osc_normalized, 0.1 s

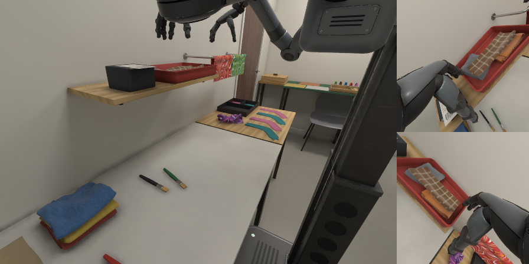R 508 -250 1353, 0 -1 -100, 98 20 0, 96, tips 17 -13 122, 29 106 123, 6 107 125, -18 107 121. L 514 127 1353, 0 0 -100, -96 27 0, 96, tips 17 13 122, 29 -103 125, 6 -107 125, -18 -107 121. Base. Camera 85 688 1317, 46 -77 -43, -85 -52 2

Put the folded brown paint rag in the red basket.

[-0.017, -0.006, 0.002, 0.000, 0.000, -0.005, -1.00, 0.000, 0.000, 0.000, 0.000, 0.000, 0.000, 0.000, 0.000, 0.000, 0.000, 0.000, 0.000, -0.019, 0.010, 0.002, 0.000, 0.000, 0.000, -1.00, 0.000, 0.000, 0.000, 0.000, 0.000, 0.000, 0.000, 0.000, 0.000, 0.000, 0.000, 0.000, 0.000, 0.000, 0.000]
